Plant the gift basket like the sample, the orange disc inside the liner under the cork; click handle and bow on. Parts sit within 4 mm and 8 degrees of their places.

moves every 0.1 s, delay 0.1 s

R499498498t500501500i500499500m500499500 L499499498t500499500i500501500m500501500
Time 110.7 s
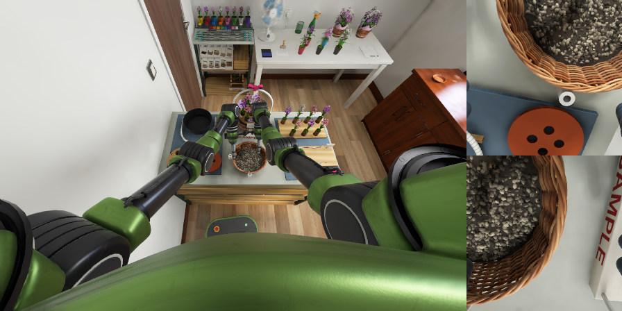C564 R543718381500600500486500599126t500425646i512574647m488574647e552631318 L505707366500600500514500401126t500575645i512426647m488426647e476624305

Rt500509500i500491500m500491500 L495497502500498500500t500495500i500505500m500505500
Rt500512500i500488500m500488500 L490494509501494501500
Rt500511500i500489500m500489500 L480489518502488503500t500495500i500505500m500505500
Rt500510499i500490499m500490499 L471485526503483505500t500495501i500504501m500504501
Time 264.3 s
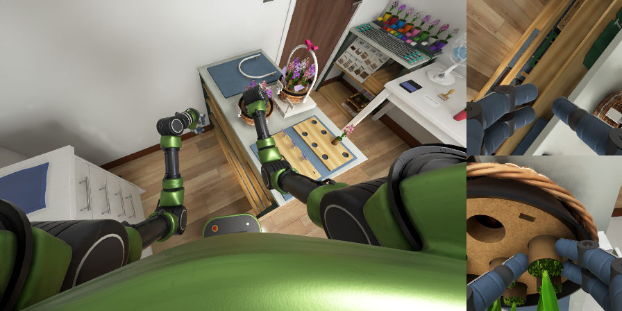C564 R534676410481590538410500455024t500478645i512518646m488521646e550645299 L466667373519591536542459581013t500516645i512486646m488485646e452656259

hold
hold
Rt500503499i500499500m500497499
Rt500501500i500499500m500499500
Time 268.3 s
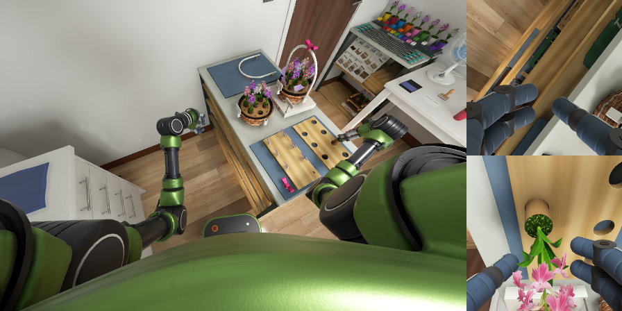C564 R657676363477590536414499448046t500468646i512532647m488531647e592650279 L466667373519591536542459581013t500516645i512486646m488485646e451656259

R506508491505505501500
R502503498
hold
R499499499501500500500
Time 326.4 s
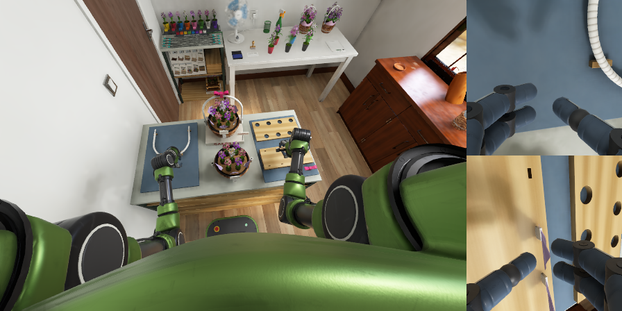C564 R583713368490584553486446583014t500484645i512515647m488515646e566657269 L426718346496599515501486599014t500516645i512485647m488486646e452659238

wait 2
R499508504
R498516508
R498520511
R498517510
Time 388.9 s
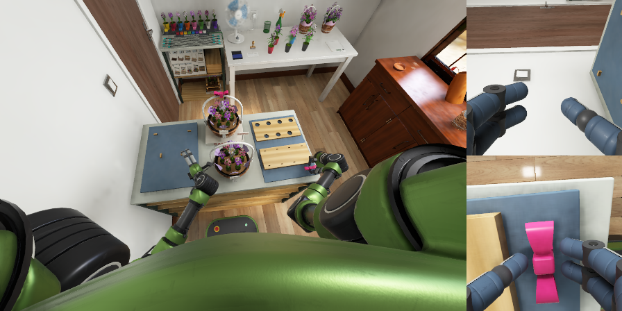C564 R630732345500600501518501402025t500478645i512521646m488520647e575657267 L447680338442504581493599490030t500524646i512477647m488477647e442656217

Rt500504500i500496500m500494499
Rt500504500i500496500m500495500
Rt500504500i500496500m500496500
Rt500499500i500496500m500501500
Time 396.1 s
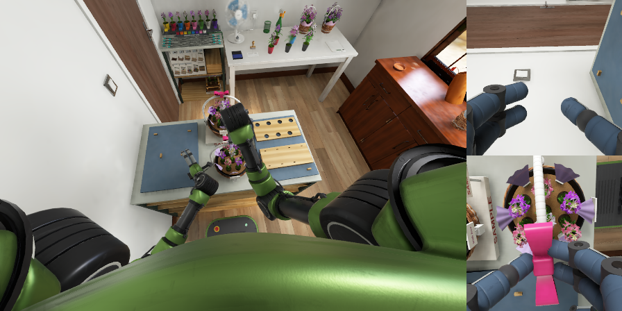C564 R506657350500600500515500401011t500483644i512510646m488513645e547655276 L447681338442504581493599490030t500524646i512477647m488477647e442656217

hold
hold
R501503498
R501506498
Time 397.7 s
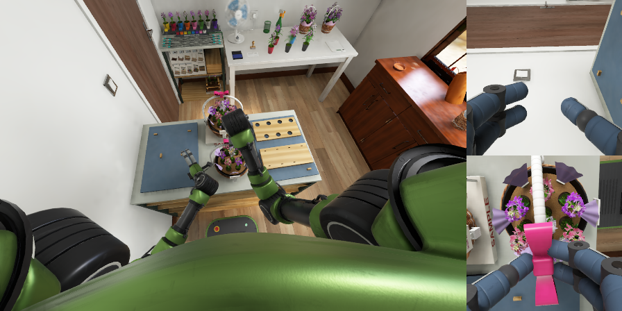C564 R506663350500600500515501401011t500483644i512510645m488513645e549656273 L447681338442504581493599490030t500524646i512477647m488477647e442656217

R500507499
R500509499
R500509499
R500509499t500527486i500478488m500477488
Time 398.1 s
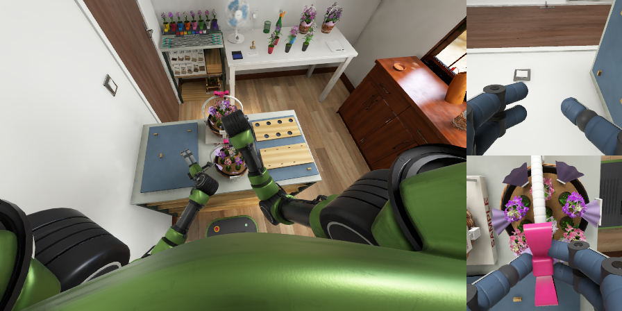C564 R506664350500600501515501401011t500483644i512510645m488513645e549656273 L447681338442504581493599491030t500524646i512477647m488477647e442656217

Rt500530483i500475486m500474486 L500500500
Rt500535478i500474486m500473487
hold
hold
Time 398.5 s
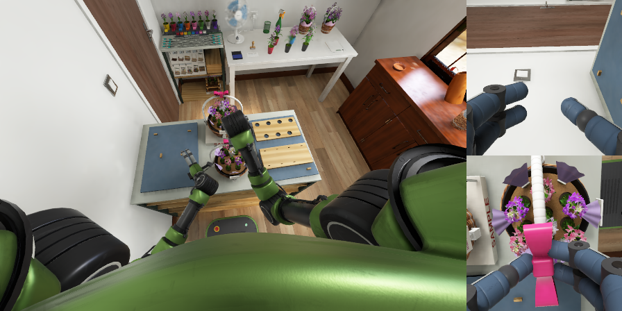C564 R506664350500600501515501401010t500484643i512510645m488513645e549656273 L447681338442504581493599491030t500524646i512477647m488477647e442656218

hold
R499501499
R499496499
R499496499
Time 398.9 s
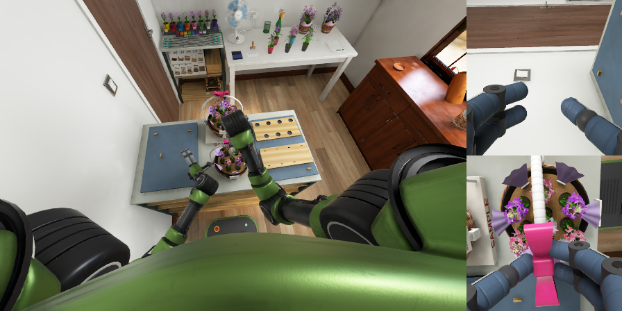C564 R506664350500600500515500401010t500484643i512510645m488513645e549656273 L447681338442504581493599490030t500524646i512477647m488477647e442656217

R498496498
hold
hold
hold
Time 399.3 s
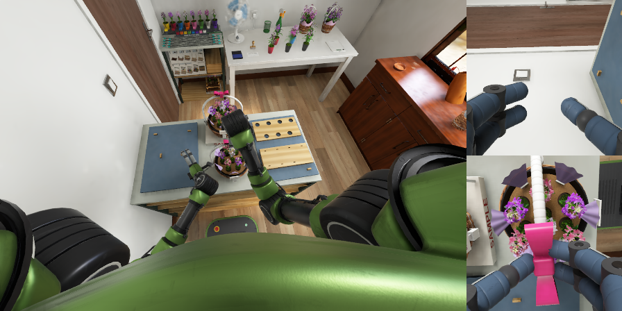C564 R506664349500600500515500401010t500484643i512510645m488514645e549656272 L447680338442504581493599490030t500524646i512477647m488477647e442656217

hold
hold
hold
hold
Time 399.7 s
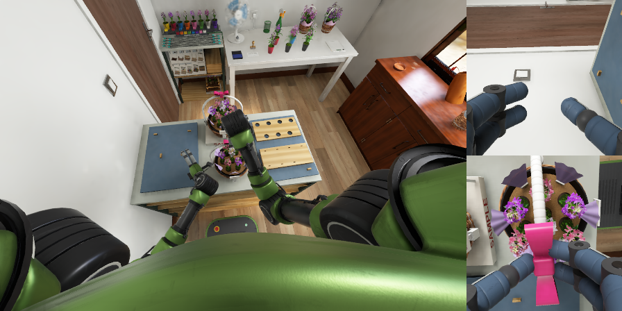C564 R506664349500600500515500401010t500484643i512510645m488514645e549656272 L447681338442504581493599490030t500524646i512477647m488477647e442656217

R499498499t500518492i500485494m500485494 L492500501500496500500
R499499499t500501500i500499500m500499500 L482500502500492501500
Rt500499500i500501500m500501500 L468501500500489501500
R499497499t500498500i500503500m500503500 L458501496500487500500
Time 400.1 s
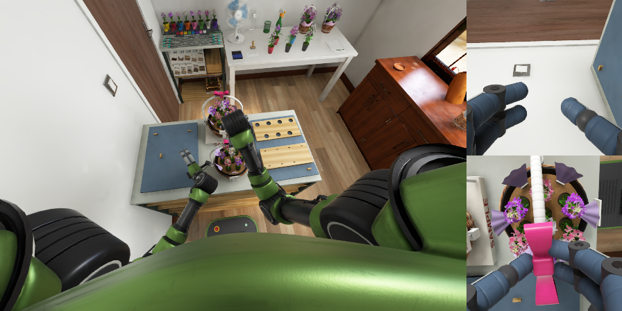C564 R506664350500600500515500401014t500482644i512511646m488515646e549656272 L442681338437503577493599490030t500524646i512477647m488477647e444656218

R499489499t500497500i500504500m500504500 L452501493500487499500
R500479499500500500500t500492500i500513500m500509500 L453501491500487499500
R507471498498502501500t500481501i500524500m500517501 L462501492500490500500
R519471497496505502500t500481501i500524500m500519501 L473500493500492500500
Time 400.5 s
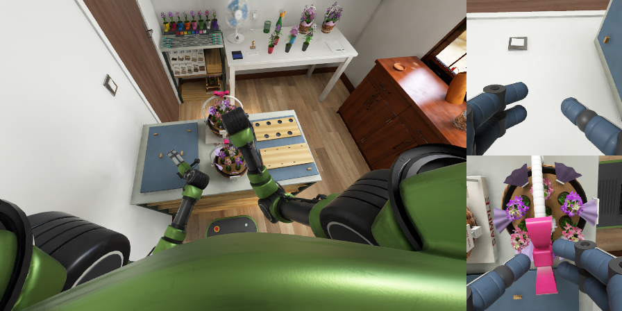C564 R507658350500600500514500401031t500474645i512522646m488523646e548655275 L426681336426504567495599489030t500524646i512477647m488477647e448656217

R539482494494509504500t500487500i500516500 L485500496
R558497490491513505500t500495500
R570514486488515506500m500504500
R574525482486516506500
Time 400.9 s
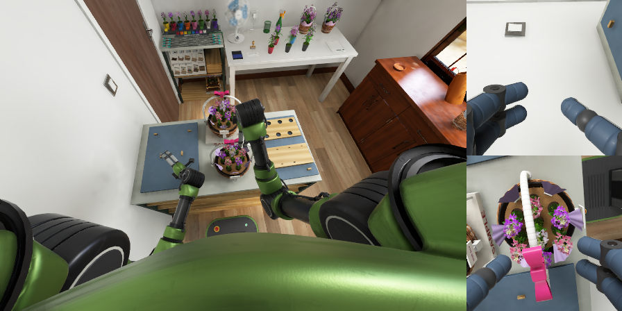C564 R523656347493599491501491400059t500461645i512538646m488537647e553655275 L422682335424504564496599488030t500524646i512477647m488477647e449656216

R573531479485517505500
R570531476486517504500
R560521468491515504500
R547508461497511503500t500499500
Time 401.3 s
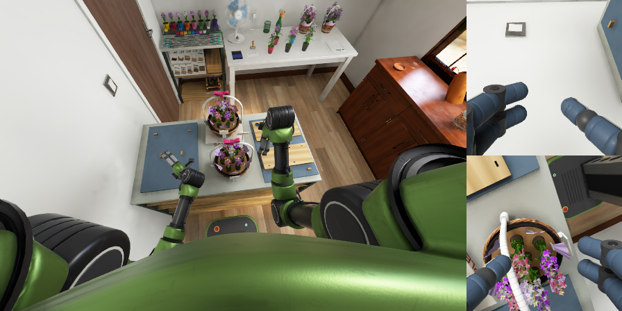C564 R546666340484596477483474405059t500461645i512538646m488538647e560658266 L422681335424504564495599488030t500524646i512477647m488477647e448656217

R532498462502508502500
R520495468503505500500
R510496481
R504498491501501499500
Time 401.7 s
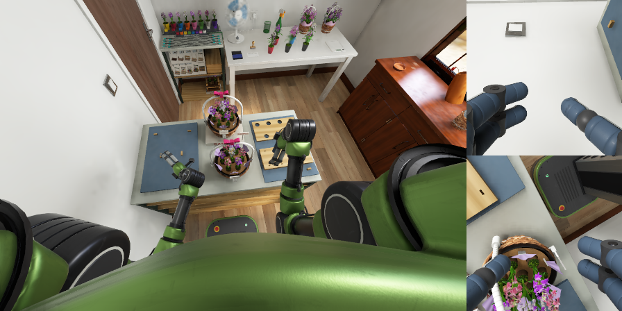C564 R555665329480596481477476406060t500461645i512538646m488538647e562659255 L422681335423504564495599489030t500524646i512477647m488477647e448656217

R501499498
hold
hold
hold
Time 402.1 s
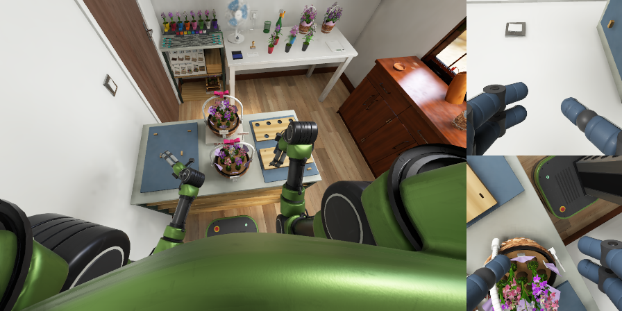C564 R556665329481596481476477406060t500461645i512538646m488538647e562659253 L422682335423504564495599488030t500524646i512477647m488477647e448656217

R498507501497503503500
R496516505494506505500
R492528508489511509500
R489535507486516512500
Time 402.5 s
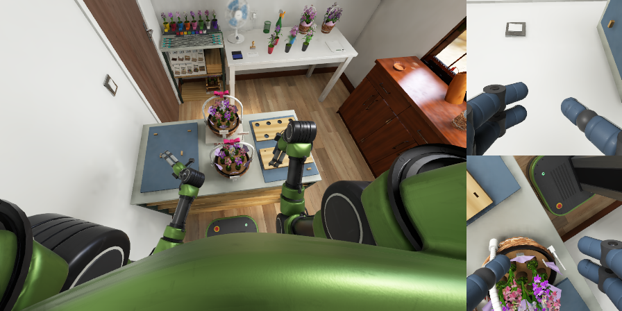C564 R554669330475594476472469409060t500461645i512538646m488538647e562659255 L422681335423504564495599489030t500524646i512477647m488477647e448656217

R485539500485521515500
R482540492485525517500
R480539485485528518500
R480538480485529518500
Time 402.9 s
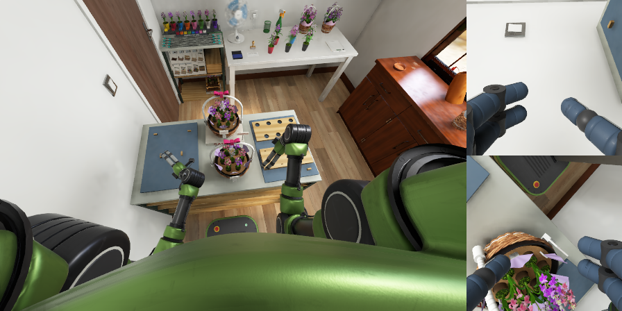C564 R548683329451582470457447427060t500461645i512538646m488538647e562659252 L422682335423504564495599488030t500524646i512477647m488477647e448656216

R479537479486529518500
R478536478486529518500
R477535479486529518500
R477535480486530517500
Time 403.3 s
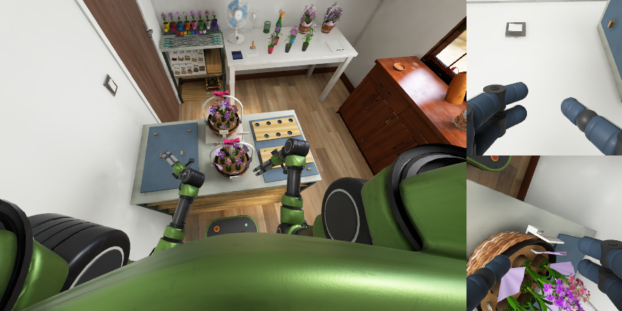C564 R540695322426563478450426454060t500461645i512538646m488538647e560658242 L422681335423504564495599488030t500524646i512477647m488477647e448656217

R476533485487529516500
R476530490488527515500
R476524500491522512500
R477518508494516509500
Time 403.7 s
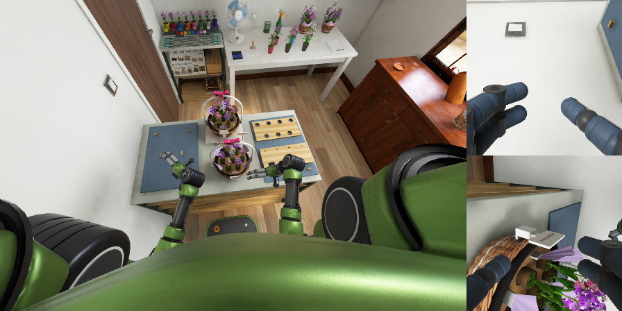C564 R531705319412547497455413482060t500461645i512538646m488538647e558656233 L422681335423504564495599489030t500524646i512477647m488477647e448656217

R480513514497509505500
R484509516
R490505511
hold
